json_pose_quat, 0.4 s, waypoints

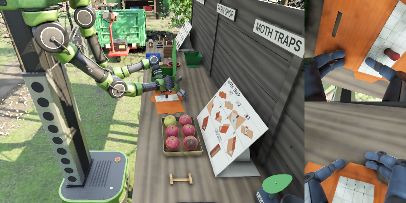R 681 219 21, 67 32 -67, 42 -91 -2, 44, tips 0 -31 130, 12 30 131, -12 30 131. L 511 247 6, 2 -4 -100, 44 -90 4, 43, tips 0 31 129, 12 -30 131, -12 -30 131. Base. Camera 509 -1011 732, -4 85 -53, 100 2 -3
{"right": {"position": [0.681, 0.219, 0.021], "rotation": [0.095, -0.893, -0.191, -0.396], "gripper": 0.044, "thumb": [0.000, -0.031, 0.130], "index": [0.012, 0.030, 0.131], "middle": [-0.012, 0.030, 0.131]}, "left": {"position": [0.511, 0.247, 0.006], "rotation": [0.022, 0.974, 0.227, 0.004], "gripper": 0.043, "thumb": [0.000, 0.031, 0.129], "index": [0.012, -0.030, 0.131], "middle": [-0.012, -0.030, 0.131]}, "base": [0.000, 0.000, 0.000]}

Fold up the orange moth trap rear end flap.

{"right": {"position": [0.673, 0.218, 0.011], "thumb": [0.000, -0.032, 0.130]}, "left": {"position": [0.506, 0.246, -0.010], "gripper": 0.044}}
